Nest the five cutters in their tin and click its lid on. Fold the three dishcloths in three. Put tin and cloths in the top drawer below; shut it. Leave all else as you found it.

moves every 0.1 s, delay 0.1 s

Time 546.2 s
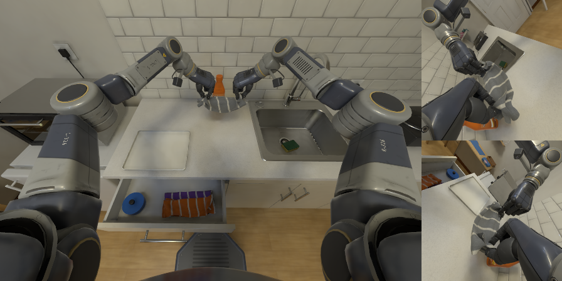C551 R531594390498597523400497501000t514536625i516552626m506545563r490543556l478542551e588551311 L494594391503597523400503500000t514463625i517448626m507455563r490458556l478458551e426550316 E500552

R490508470e514500492 L489507470498500500500
R490507471498500500500t503517495i503484494e513501491 L489507471498501500500
R489508472t502515496i502486495e511503492 L488508472498501500500
R488508473499500500500i502486495e509500493 L487509472498500500500
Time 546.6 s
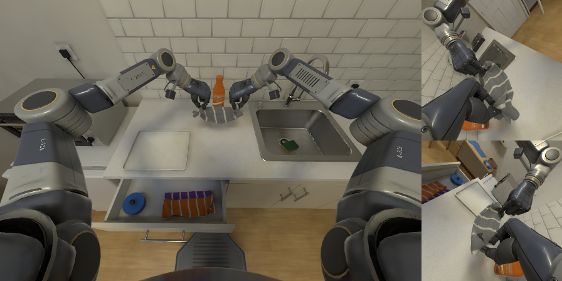C551 R527598377498598521400498501000t514536625i517552626m506545563r490543556l478542551e597552306 L490598378503598522400503501000t514463625i517448626m507455563r490458556l478458551e412551311 E500552

R487509473499499500500e507499494 L487508473
R486509472499499500500 L486509472499500500500
R485508473499500500500t502515495 L485509473
R485509474499500500500 L485509473499500500500
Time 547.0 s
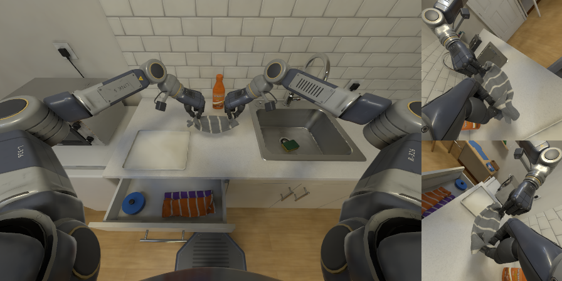C551 R521602366498598519400498500000t514536626i517552626m506545563r490543556l478542551e601551302 L484601366503598520400503500000t514463625i517448626m507455563r490458556l478458551e402551304 E500552

R486510473499500501500 L485509474498500500500
R486509473499500501500e502497498 L486509474
R486509474499500500500e501495499 L486509473
R486509474499500500500e500498500 L485510473499500500500
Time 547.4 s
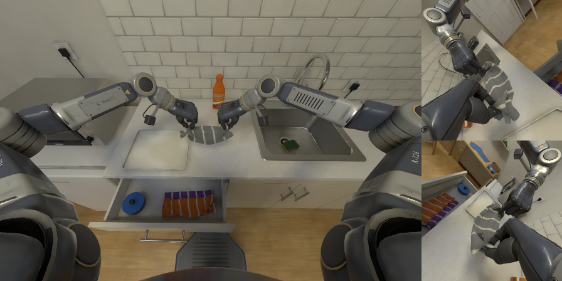C551 R514606354497598518400497500000t514536625i517551626m506545563r490543556l478542551e603551301 L477606354503598518400503500000t514463625i517448626m507455563r490458556l478458551e393553296 E500552

R486510473499500500500e500499500 L485510473
R486509473499500500500e497496502 L486509474499501500500
R486509474499500500500 L486509474e486508480
R486509474 L486510474499500500500
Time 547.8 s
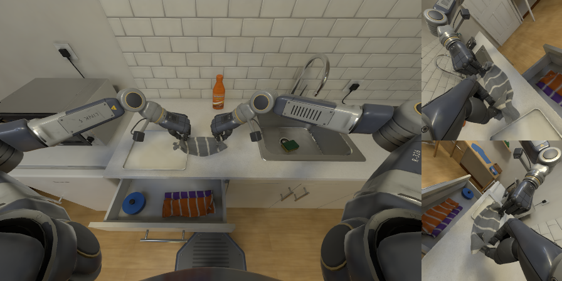C551 R508611343497599516400497501000t514536625i517551626m506545563r490543556l478542551e603549301 L471611343503598517400503501000t514463625i517448626m507455563r490458556l478458551e385555287 E500552

R486509473499500500500 L486510473
R486510473 L486509473499500500500
R487511473e492493506 L487510473
R489511473e491491506 L488511474499500501500
